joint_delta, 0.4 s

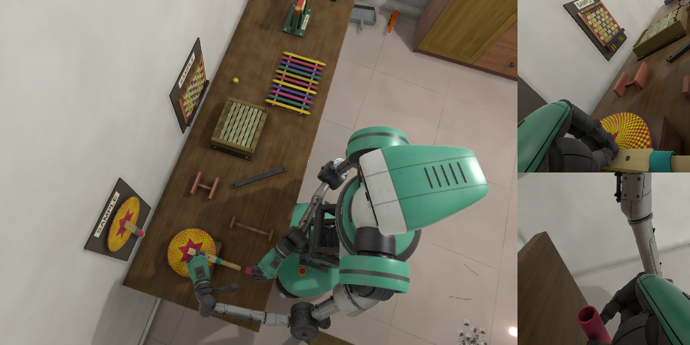R joints 17 1 -63 106 -8 -47 -15, 362 229 95, 61 18 -77, 15 93 34, 9, tips 16 28 124, 16 60 125, 7 45 63, -11 43 56, -22 42 51. L joints 33 31 -16 70 92 -67 -73, 574 200 68, 19 -38 -91, -40 81 -43, 0, tips 17 -51 122, 25 -54 126, 6 -48 122, -10 -43 56, -22 -42 51. Torso joints 292. Base. Camera 406 316 1413, 0 -35 -94, -99 -15 5

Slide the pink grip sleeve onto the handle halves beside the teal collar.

R500508500481505528500491t502530488i505472487m500499501r501499500l501499501 L501497498491499500496500t500490495i497509496m499505498r500501501l500500500 B500500500
